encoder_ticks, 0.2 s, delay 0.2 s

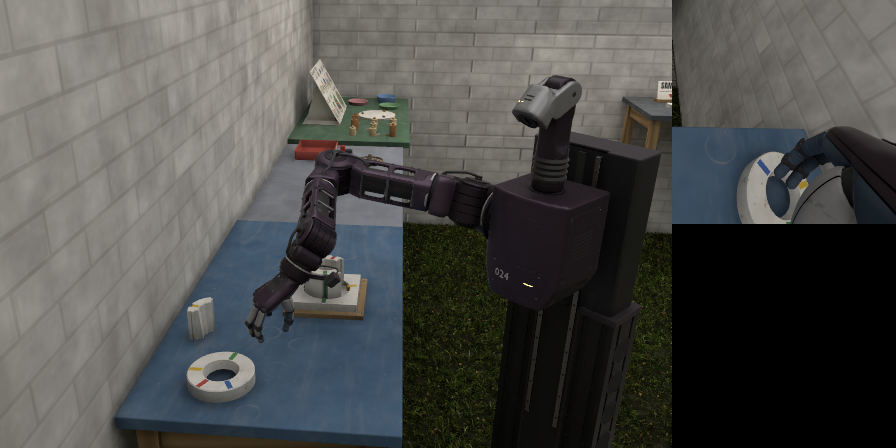R joints 106 60 -113 112 57 -66 66, 526 -260 126, -2 -11 -99, 99 -12 -1, 44, tips 13 11 104, 20 67 105, 5 67 105, -8 34 55, -18 33 50. Torso joints 625. Base. Camera 1120 655 807, -59 -71 -39, -77 63 0
3256,2732,762,3319,2700,1295,2800,44,13,11,104,20,67,105,5,67,105,-8,34,55,-18,33,50,625,0,0,2048

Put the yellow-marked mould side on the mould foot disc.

3244,2781,768,3162,2750,1247,2876,44,13,11,104,20,67,105,5,67,105,-8,34,55,-17,33,50,626,0,0,2048
